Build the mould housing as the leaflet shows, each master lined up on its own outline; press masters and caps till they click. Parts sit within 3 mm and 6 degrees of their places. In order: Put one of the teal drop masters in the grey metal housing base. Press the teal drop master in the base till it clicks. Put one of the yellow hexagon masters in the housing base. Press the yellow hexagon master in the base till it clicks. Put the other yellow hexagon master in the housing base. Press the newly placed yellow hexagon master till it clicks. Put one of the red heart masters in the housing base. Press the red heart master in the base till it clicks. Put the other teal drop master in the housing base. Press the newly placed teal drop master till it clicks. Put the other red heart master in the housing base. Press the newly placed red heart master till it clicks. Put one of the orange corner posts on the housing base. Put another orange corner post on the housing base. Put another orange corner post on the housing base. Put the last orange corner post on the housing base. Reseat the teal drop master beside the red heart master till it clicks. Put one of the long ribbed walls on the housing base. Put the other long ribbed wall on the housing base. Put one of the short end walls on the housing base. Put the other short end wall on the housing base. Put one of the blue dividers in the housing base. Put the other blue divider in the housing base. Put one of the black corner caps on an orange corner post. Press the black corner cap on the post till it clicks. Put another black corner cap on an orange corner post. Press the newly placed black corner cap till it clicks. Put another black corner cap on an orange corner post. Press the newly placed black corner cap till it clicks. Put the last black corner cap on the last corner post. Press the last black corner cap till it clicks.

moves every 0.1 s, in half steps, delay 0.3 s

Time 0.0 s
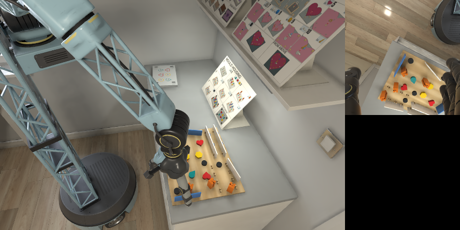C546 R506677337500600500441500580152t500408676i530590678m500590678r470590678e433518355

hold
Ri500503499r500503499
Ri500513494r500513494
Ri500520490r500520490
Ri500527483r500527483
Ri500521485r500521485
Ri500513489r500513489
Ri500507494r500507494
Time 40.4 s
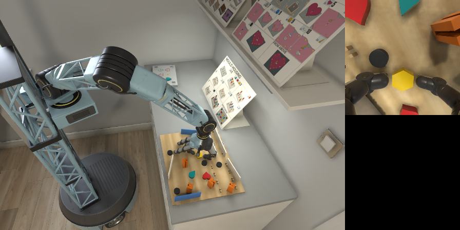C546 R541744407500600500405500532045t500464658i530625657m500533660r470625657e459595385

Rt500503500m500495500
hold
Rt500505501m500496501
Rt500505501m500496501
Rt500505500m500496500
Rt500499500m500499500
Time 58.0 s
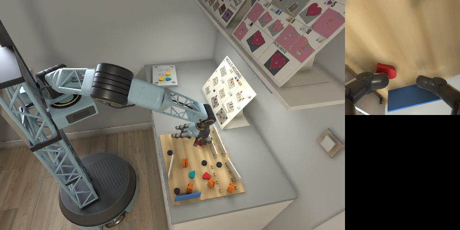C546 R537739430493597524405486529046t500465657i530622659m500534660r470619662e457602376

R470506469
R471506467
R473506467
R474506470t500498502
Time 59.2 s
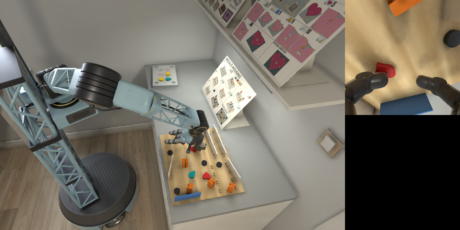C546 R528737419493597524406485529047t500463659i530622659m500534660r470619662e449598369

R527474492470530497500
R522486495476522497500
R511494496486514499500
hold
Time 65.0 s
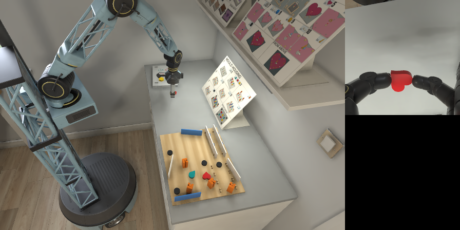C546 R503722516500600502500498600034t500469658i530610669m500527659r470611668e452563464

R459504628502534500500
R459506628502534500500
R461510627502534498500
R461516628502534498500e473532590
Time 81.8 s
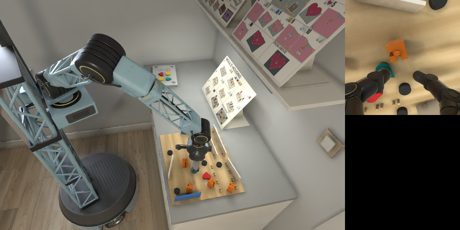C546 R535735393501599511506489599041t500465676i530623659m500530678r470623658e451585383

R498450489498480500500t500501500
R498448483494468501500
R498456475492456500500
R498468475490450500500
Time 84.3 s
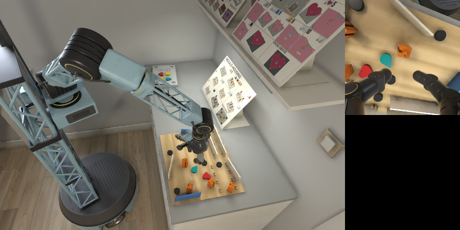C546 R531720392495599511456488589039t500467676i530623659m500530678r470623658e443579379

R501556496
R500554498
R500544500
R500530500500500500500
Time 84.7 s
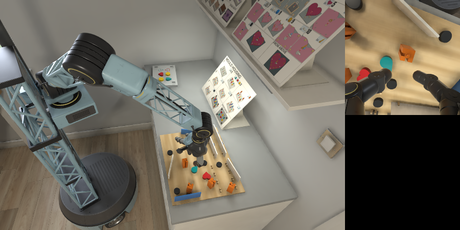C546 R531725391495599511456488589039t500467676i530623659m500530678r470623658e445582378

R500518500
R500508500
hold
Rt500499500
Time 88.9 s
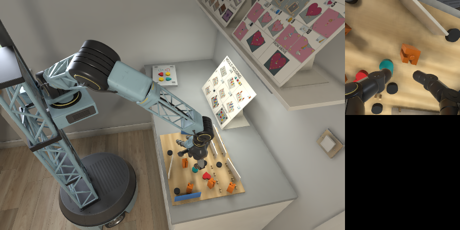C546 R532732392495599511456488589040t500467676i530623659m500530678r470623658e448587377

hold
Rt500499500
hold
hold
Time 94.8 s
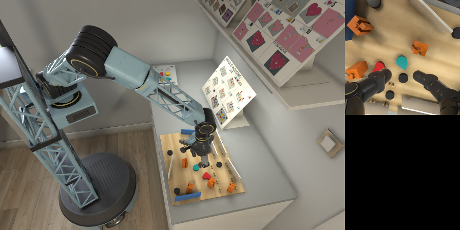C546 R536721387499600502456498590039t500467676i530623659m500530678r470623658e446579383

R489500532511500505500
R493500521509500504500
hold
R498500502502500500500
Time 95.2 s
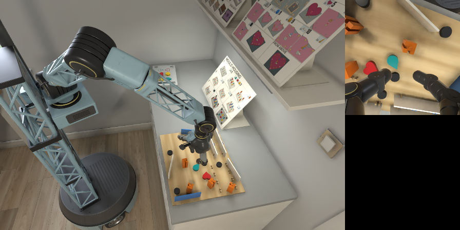C546 R534720392496600508456491589039t500467676i530623659m500530678r470623658e445579382

R500500500
hold
hold
hold
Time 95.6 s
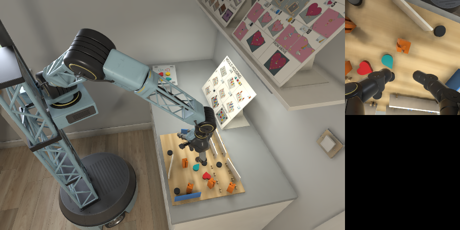C546 R533720394495599511456488589039t500467676i530623659m500530678r470623658e445580380

R500510500
R500526500
R500546500
R500558500
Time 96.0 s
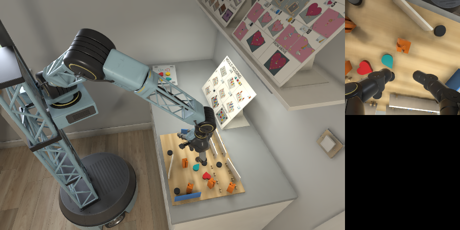C546 R533720394495599511456488589039t500467676i530623659m500530678r470623658e445580380

R500554500
R500546502500498500500
R500528500
R498520500
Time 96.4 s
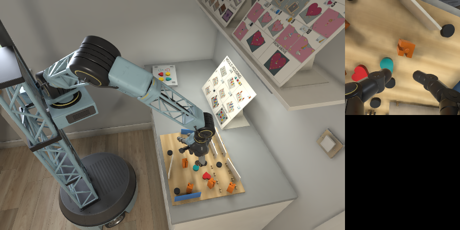C546 R533729394495599511456487589039t500467676i530623659m500530678r470623658e448585379

R500508500
hold
hold
R503504505
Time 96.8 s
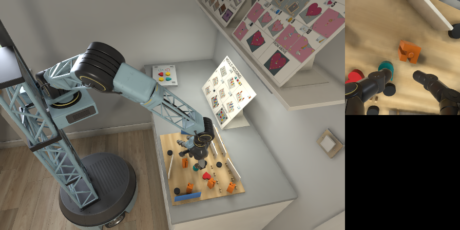C546 R533735394495599511456488589039t500468675i530623659m500530678r470623658e451589379

R506506510
Rt500499501
R501502504e499506494
R500486502e492496492
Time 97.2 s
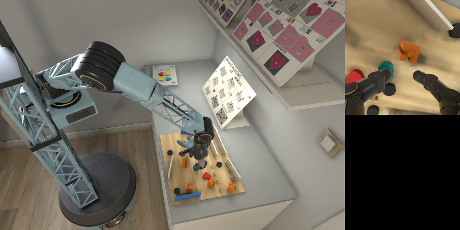C546 R533735394495599511456488589039t500468675i530623659m500530678r470623658e451589379

R500464498500500500500e486482499
R505440485495500497500
R510432474491500496500
R512448466489500495500
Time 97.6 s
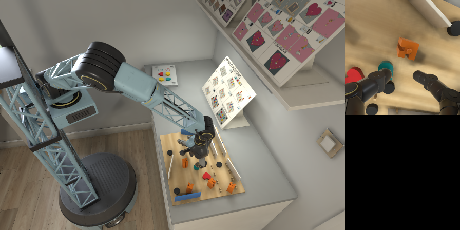C546 R534733395495599511456488589040t500467676i530623659m500530678r470623658e451589379

R511472468489500495500
R507490479493500496500
hold
hold
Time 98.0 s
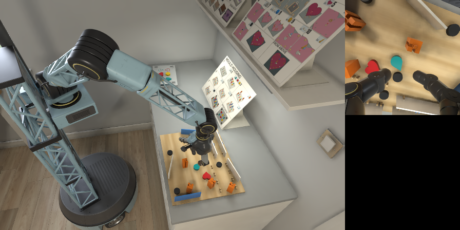C546 R536722390498600504455495589040t500467676i530623659m500530678r470623658e447581382

hold
hold
R499494504
R498492510502500500500
R493492523507500504500
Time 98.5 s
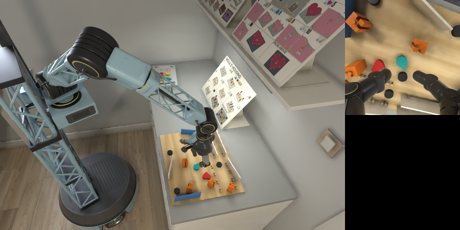C546 R537721388499600502455498589040t500467676i530623659m500530678r470623658e447580383

R487496532511500507500
R487498532513500507500
R490498526511500505500
R495500515
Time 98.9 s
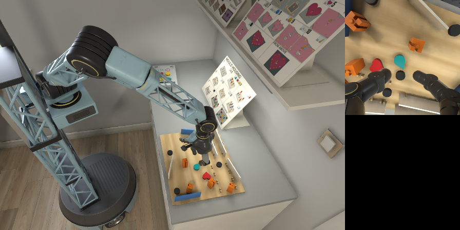C546 R536720390498600504455496589040t500467676i530623659m500530678r470623658e446579383

hold
hold
hold
hold
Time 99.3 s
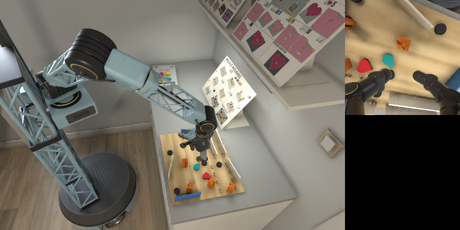C546 R534720395495599511456488589040t500467676i530623659m500530678r470623658e446580381

R500510500
R498524500
R498546500
R498558500
R500556500
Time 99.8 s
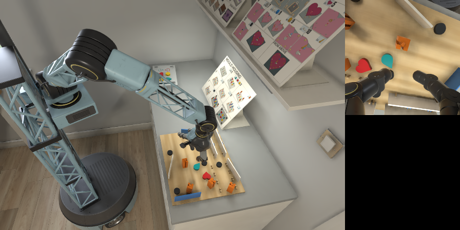C546 R534720395495599511456488589040t500467676i530623659m500530678r470623658e446581381

R500544500
R500528500
R500520500
hold
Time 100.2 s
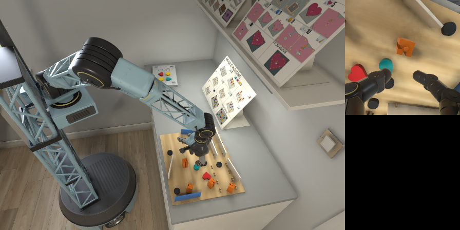C546 R534731395494599511456488589040t500467676i530623659m500530678r470623658e450587380

hold
Rt500499500
hold
hold
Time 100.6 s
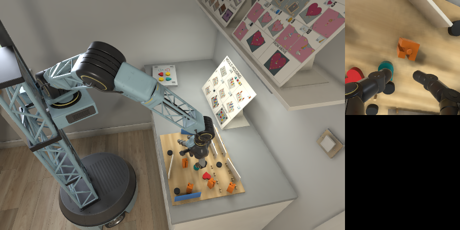C546 R534735395495599511456488589039t500468676i530623659m500530678r470623658e451589380

R501504504
R504504509
R506504510
R503502507
R500486502
R500464498500500500500
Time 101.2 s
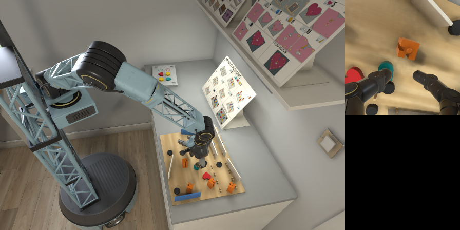C546 R534735396495599510456489589039t500468676i530623659m500530678r470623658e452589380

R505440485496500499500
R510434474491500496500
R514448466487500493500
R511472468487500495500e491480510
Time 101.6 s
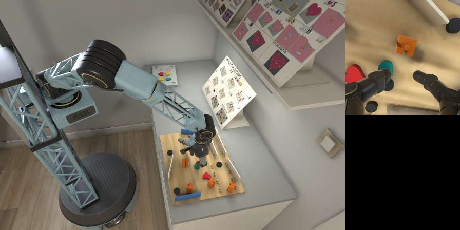C546 R535732396495599510456489589040t500467676i530623659m500530678r470623658e451587381

R507490479e497494503
R504498491
hold
hold
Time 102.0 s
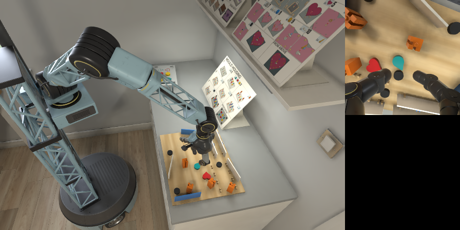C546 R537722390499600503456497590040t500467676i530623659m500530678r470623658e448580384

hold
R497496503
R496490509502500500500
R491490523508500502500
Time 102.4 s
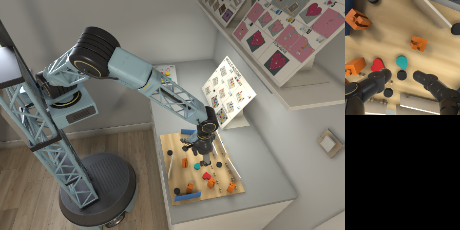C546 R538721389499600502456498590040t500467676i530623659m500530678r470623658e448580384

R489494532513500505500
R487500532513500507500
R490500526511500507500
R495500515
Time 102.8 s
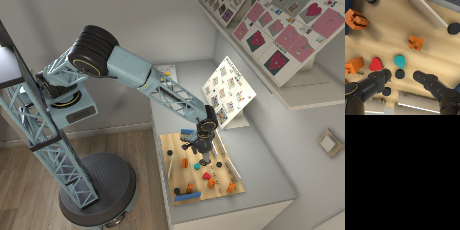C546 R537720390499600503456497590040t500467676i530623659m500530678r470623658e447579384

hold
hold
hold
hold
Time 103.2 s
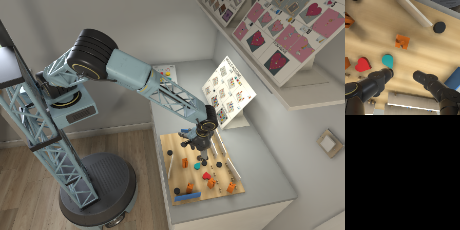C546 R535720396494599511456488589040t500467676i530623659m500530678r470623658e447581382

R498512500
R498526500
R498546500
R500556500
R500556500
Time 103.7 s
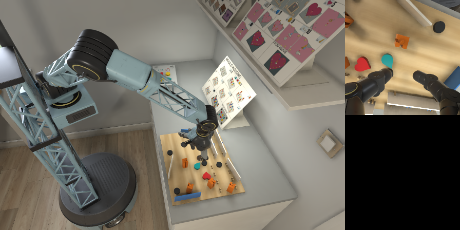C546 R535720396494599511456488589040t500467676i530623659m500530678r470623658e447581381

R500544500
R498530500
R498518500
R500508500
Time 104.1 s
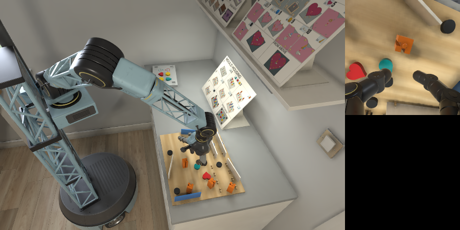C546 R535731396494599511456487589040t500467676i530623659m500530678r470623658e451587380

hold
hold
R503504505
R506504510
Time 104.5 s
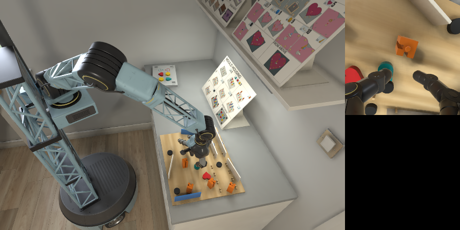C546 R535735396494599511456488589039t500468676i530623659m500530678r470623658e452589380

R506504510
R503502507t500499501
R500484502
R501464496500500500500
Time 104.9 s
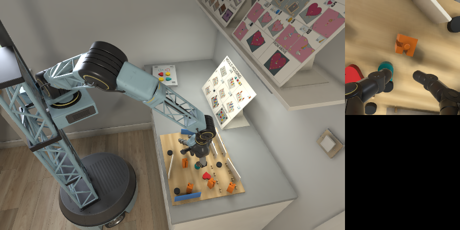C546 R535735397495599510456488589039t500468675i530623659m500530678r470623658e453589381

R505442485495502497500
R510434474491500494500
R513448468489500493500
R511472468489500495500
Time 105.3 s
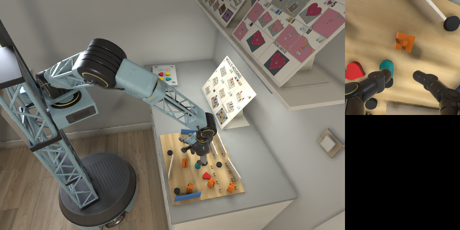C546 R536732397495599510456488589040t500467676i530623659m500530678r470623658e452587381

R507490479
R504498493496500499500
R500498498
hold
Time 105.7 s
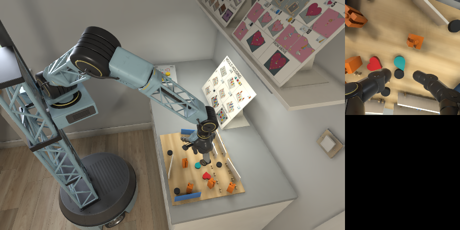C546 R538722391499600503456497590040t500467676i530623659m500530678r470623658e448580384

hold
R497496503
R496492507502500500500
R491492521507500504500
R489494532513500507500
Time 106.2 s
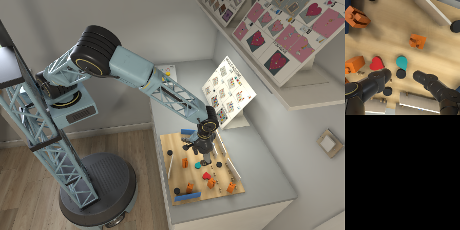C546 R539721390499600502456498590040t500467676i530623659m500530678r470623658e448580385

R488498534513500507500
R490500526511500505500
R492500517
hold
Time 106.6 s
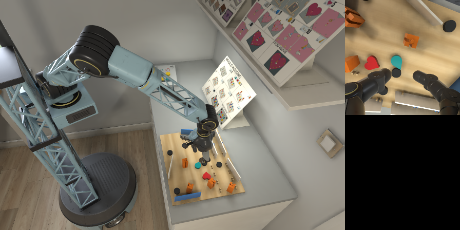C546 R537720394497600506456493590040t500467676i530623659m500530678r470623658e448580384

hold
hold
hold
hold
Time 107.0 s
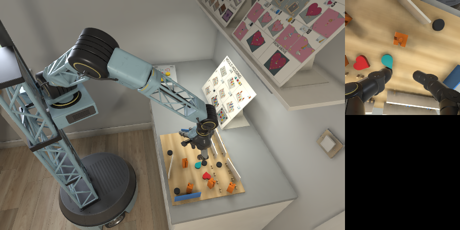C546 R536720398495599511456488589040t500467676i530623659m500530678r470623658e447580383

R500512500e504510493
R500526498e509518490
R500546498500502500500e516528491
R502556500
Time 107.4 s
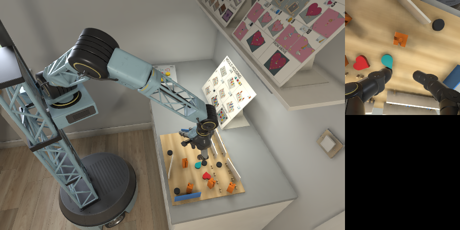C546 R536720398495599511456488589040t500467676i530623659m500530678r470623658e447581383

R500556502
R500544500
R500528500
R500518500
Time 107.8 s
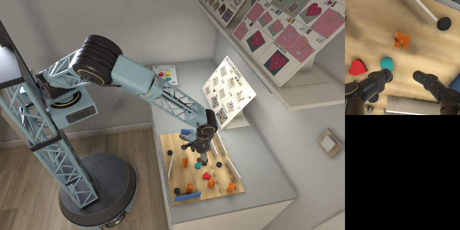C546 R536728398495599511457488589040t500467676i530623659m500530678r470623658e450586381

R500508500
hold
Rt500499500
hold
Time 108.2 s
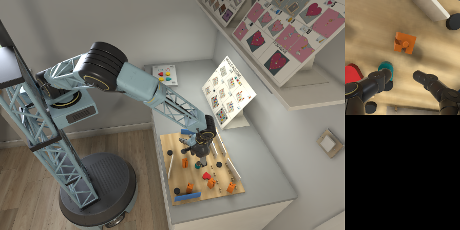C546 R536734397495599511457488590040t500467676i530623659m500530678r470623658e452589380

hold
R498504508
R497504512
R497504512
R499502506
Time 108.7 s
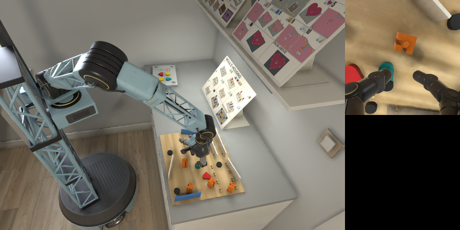C546 R536735397495599510457489590039t500468676i530623659m500530678r470623658e453589381

R500486502
R500464498500500500500
R504440484494500499500
R508434473491500496500
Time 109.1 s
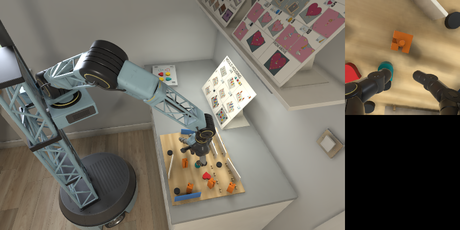C546 R536735399495599510457489590040t500467676i530623659m500530678r470623658e453589382

R512450466489500495500
R511472468489500495500
R507490479493500496500
R504496493t500501500
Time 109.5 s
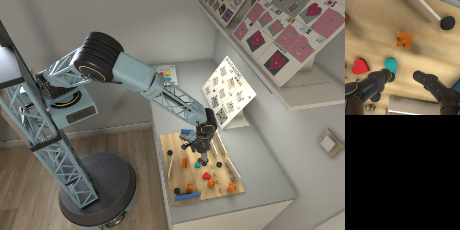C546 R537725396497600507457492590040t500467676i530623659m500530678r470623658e449582384

R500500498498500500500
hold
R500500502
R498492500
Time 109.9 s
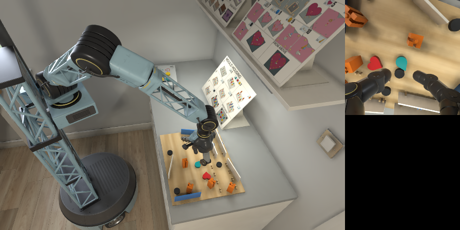C546 R538721391499600502457498590040t500467676i530623659m500530678r470623658e448580385

R498480500
R500472502
R500470502498500500500
R500476500496500499500
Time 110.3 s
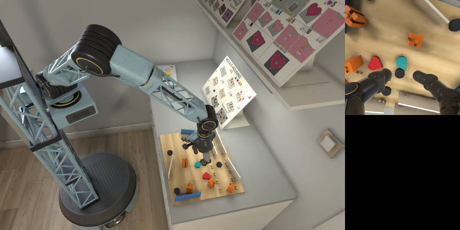C546 R538721391499600502457498590039t500467676i530623659m500530678r470623658e448579386

hold
hold
hold
hold
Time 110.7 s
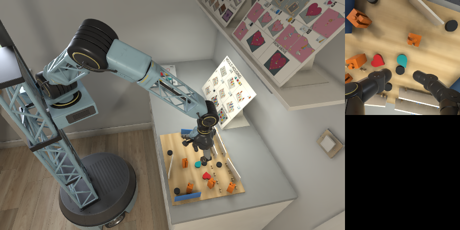C546 R538716391500600500457500590039t500467676i530623659m500530678r470623658e446576387

Rt500499500m500501500
Rt500493503m500509503
Rt500472506m500528505
Rt500454504m500537504
Rt500451498m500548497
